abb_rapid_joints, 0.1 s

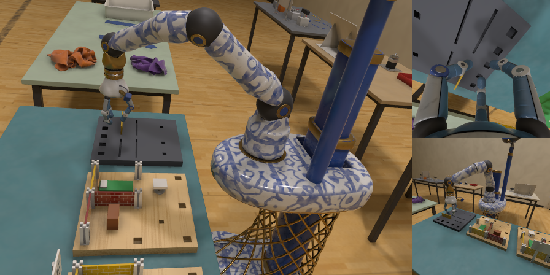R joints -13 46 -48 89 37 63 -44, 544 -161 91, -2 0 -100, 100 0 -2, 36, tips 0 -26 147, 22 13 146, -22 13 147. Torso joints 497. Base. Camera 497 920 692, -22 -83 -51, -98 17 15
MoveAbsJ [-12.7,46.3,-47.7,88.9,36.7,62.7,-43.8], vmax, fine, tool0;
g_MoveTo 36.1;
Set_thumb [0.0,-26.4,146.7];
Set_index [22.2,13.3,146.4];
Set_middle [-22.3,13.1,146.6];
Set_torso [497.3];
Set_base [0.0,0.0,0.0];

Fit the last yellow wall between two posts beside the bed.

MoveAbsJ [-5.9,47.5,-47.2,86.7,37.2,63.1,-49.3], vmax, fine, tool0;
Set_thumb [0.0,-26.5,146.4];
Set_index [22.3,13.3,146.4];
Set_middle [-22.0,13.2,146.6];
Set_base [0.1,-0.1,0.0];
